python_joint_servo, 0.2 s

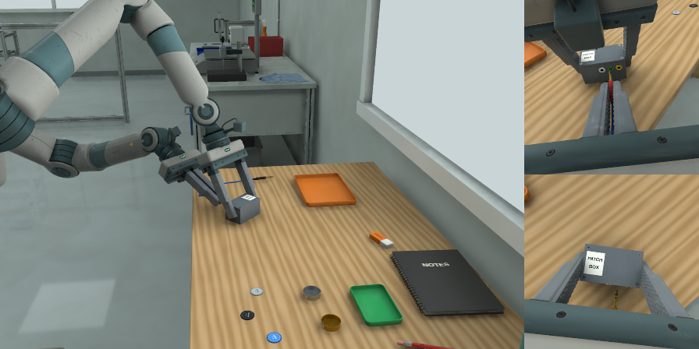R joints 124 -7 147 117 28 8 50, 510 -510 28, 0 -46 -89, -100 0 0, 80. L joints 49 -14 -64 79 -121 50 -19, 498 -431 32, 0 -89 -46, -100 0 0, 6. Torso joints 650. Camera -343 -1240 578, 73 57 -38, 62 -79 0
right.servo_j([2.172, -0.125, 2.566, 2.034, 0.482, 0.140, 0.872])
right.gripper.move(0.080)
left.servo_j([0.854, -0.249, -1.116, 1.386, -2.117, 0.875, -0.339])
left.gripper.move(0.006)
torso.move(0.650)

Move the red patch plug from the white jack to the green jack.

right.servo_j([2.170, -0.126, 2.565, 2.033, 0.482, 0.143, 0.872])
right.gripper.move(0.070)
left.servo_j([0.852, -0.249, -1.118, 1.390, -2.121, 0.876, -0.336])
left.gripper.move(0.000)
